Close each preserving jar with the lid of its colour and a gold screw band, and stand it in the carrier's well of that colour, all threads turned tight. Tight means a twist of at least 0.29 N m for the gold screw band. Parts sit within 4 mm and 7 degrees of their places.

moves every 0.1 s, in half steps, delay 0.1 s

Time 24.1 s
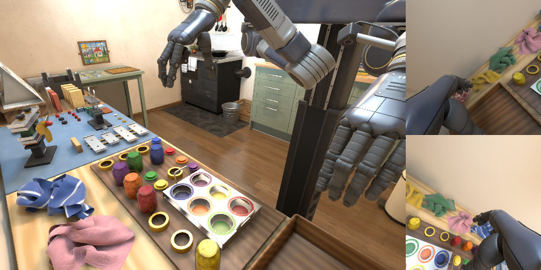C528 R492531367500600500419500441096t515488623i524605624m506606625r490540569l479539561e569529391 L551549307500600500581500558096t515512623i521394624m504394625r487393622l472396602e635543311

R499498504r500501497l500500498
R493496505499500502500r500500498l500500498
R483496504497502503500r500500498e480510496
R474494507495504506500e470516496
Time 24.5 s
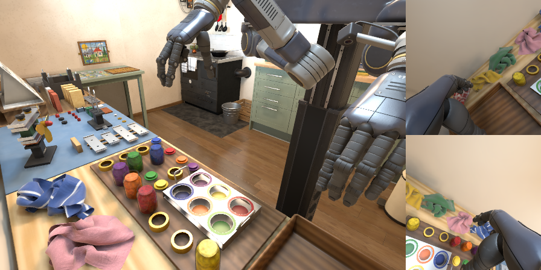C528 R490530368499600499419499442096t515488623i524605624m506606625r490540567l479539560e567529391 L551549307500600500581500558096t515512623i521394624m504394625r487393622l472396602e635543311

R465494508495504509500e464518496
R458492510495504509500e461522497
R451492512494504511500e450524498
R445492514493504512500e443528500
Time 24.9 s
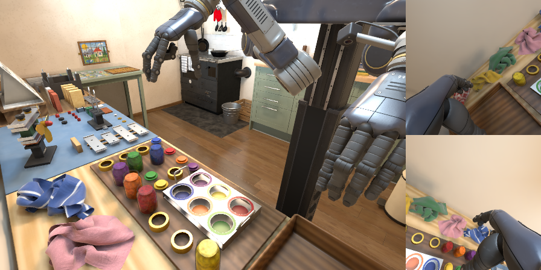C528 R481529369492600496417491444096t515488623i524605624m506606625r490540566l479539560e558534390 L551549307500600500581500558096t515512623i521394624m504394625r487393622l472396602e635543311

R438492516494504513500e435532504
R435492519493504515500e427538510
R431494524495504516500e425540516
R429498530497502516500e423540522
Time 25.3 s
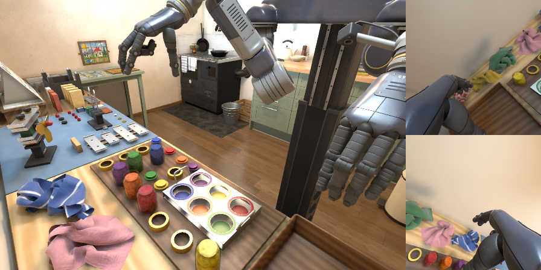C528 R466527372481598492417479448096t515488623i524605624m506606625r490540566l479539560e543542392 L551549307500600500581500558096t515512623i521394624m504394625r487393622l472396602e635543311

R429502533499500514500e418544531
R428508537499500514500e416544540
R427516541500500513500e419548548
R432524545501498511500e423550559
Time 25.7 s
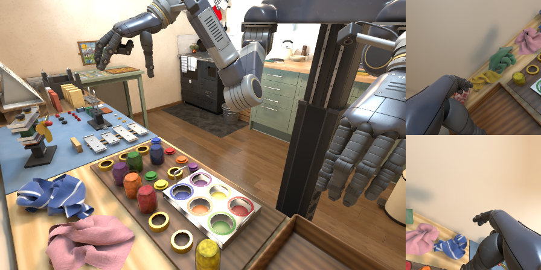C528 R449529380470595492420471448096t515488623i524605624m506606625r490540566l479539560e524552401 L551549307500600500581500558096t515512623i521394624m504394625r487393622l472396602e635543311

R435530550501498508500e426550568
R440538554502498504500e432548576
R446548559504496501500e443548582
R452556564504494498500e453546588
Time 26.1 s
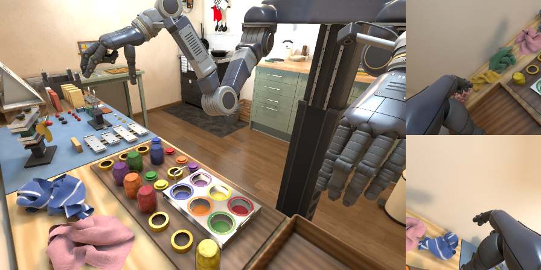C528 R437536389467594494422469446096t515488623i524605624m506606625r490540566l479539560e512560413 L551549307500600500581500558096t515512623i521394624m504394625r487393622l472396602e635543311

R459564569504494495500e462546593
R466570576504494493500e472544594
R473574584503496490500e484540593
R479574592506496489500e493536590
